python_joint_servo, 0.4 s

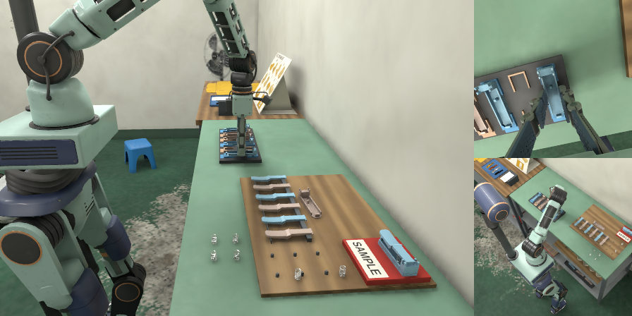R joints -5 51 35 100 -40 42 -119, 463 259 44, -1 1 -100, 0 -100 -1, 25. Torso joints 439. Base. Camera 394 -793 435, 5 93 -38, 100 -5 0
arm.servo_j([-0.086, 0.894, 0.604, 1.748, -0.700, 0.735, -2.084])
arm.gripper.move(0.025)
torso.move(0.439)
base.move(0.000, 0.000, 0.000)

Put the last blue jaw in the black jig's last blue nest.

arm.servo_j([-0.091, 0.903, 0.597, 1.746, -0.707, 0.726, -2.078])
arm.gripper.move(0.000)
